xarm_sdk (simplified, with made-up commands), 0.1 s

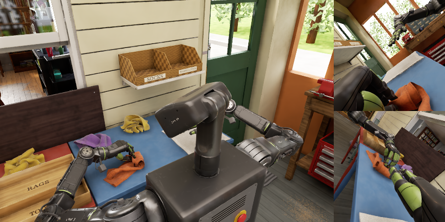R 402 -295 891, 11 30 -95, 38 87 32, 30, tips 55 104 74, 27 143 96, 4 153 102, -18 145 98, -40 123 86. L 508 6 844, 3 -62 -79, -3 79 -62, 1, tips 14 -34 124, 21 -51 126, 2 -49 127, -12 -47 121, -28 -49 109. Base. Camera -309 326 1536, 75 -48 -46, -54 -84 -2
right.set_servo_cartesian([401.6, -294.9, 891.0, 161.4, -1.0, 156.4])
right.set_gripper_position(264)
right.move_thumb(55.4, 103.6, 74.0)
right.move_index(26.6, 143.3, 96.4)
right.move_middle(4.5, 153.5, 101.8)
right.move_ring(-17.9, 144.8, 97.7)
right.move_little(-40.0, 122.8, 85.6)
left.set_servo_cartesian([508.3, 6.1, 843.8, -141.9, 0.5, -177.6])
left.set_gripper_position(8)
left.move_thumb(14.1, -34.1, 124.4)
left.move_index(21.2, -50.8, 125.8)
left.move_middle(1.6, -49.2, 126.7)
left.move_ring(-12.0, -46.8, 121.2)
left.move_little(-27.9, -49.3, 109.2)
base.move(0.0, 0.0, 0.0)

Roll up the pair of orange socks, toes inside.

right.set_servo_cartesian([401.6, -294.8, 891.1, 161.4, -1.0, 156.4])
right.set_gripper_position(266)
right.move_index(26.7, 143.4, 96.4)
right.move_middle(4.5, 154.0, 102.0)
right.move_ring(-18.0, 144.9, 97.5)
left.set_servo_cartesian([508.4, 6.5, 843.2, -142.1, 0.5, -177.2])
left.set_gripper_position(0)
left.move_thumb(18.8, -66.6, 110.1)
left.move_index(18.7, -31.2, 116.6)
left.move_middle(4.7, -38.3, 120.7)
left.move_ring(-12.5, -47.2, 121.6)
left.move_little(-27.8, -49.6, 109.1)
base.move(0.0, -0.1, 0.0)
